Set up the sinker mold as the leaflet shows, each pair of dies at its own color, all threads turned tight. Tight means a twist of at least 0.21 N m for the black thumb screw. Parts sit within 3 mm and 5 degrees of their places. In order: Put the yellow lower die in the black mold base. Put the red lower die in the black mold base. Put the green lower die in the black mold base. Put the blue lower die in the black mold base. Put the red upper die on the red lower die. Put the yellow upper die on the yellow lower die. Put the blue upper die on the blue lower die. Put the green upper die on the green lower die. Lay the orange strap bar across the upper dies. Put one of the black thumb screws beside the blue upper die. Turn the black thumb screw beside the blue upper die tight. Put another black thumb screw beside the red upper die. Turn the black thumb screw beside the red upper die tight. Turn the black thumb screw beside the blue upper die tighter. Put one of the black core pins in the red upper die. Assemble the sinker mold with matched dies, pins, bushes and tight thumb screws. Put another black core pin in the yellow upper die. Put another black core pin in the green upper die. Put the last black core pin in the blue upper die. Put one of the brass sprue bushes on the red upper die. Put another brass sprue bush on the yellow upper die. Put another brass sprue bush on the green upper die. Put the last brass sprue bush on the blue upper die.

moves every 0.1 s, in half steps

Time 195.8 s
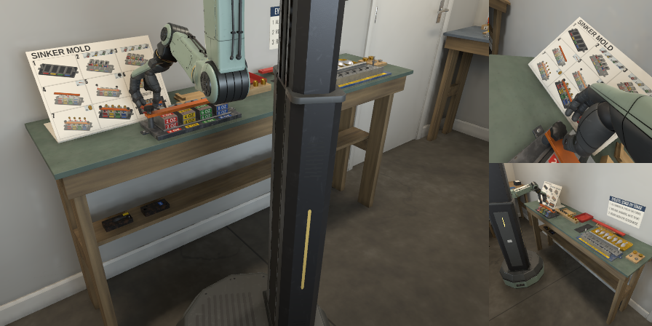C529 R419615560498600502413497550039t512529648i531587650m508586650r487549580e489569472

R501502473t505493501
R501500488t507497501
Rt504501500
Rt502503500
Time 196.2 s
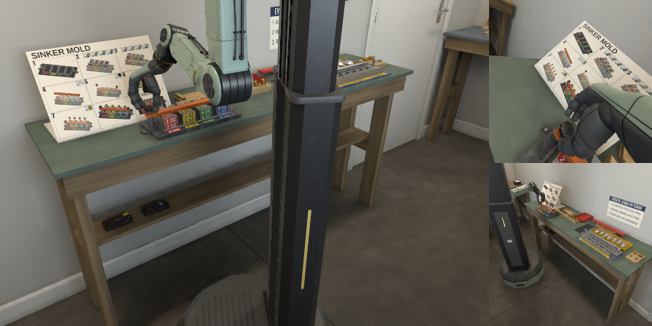C529 R419615556498600502413497549045t519522649i531587650m508586650r487549580e491568470

hold
R500502500
hold
R490502492500486500500t500502500
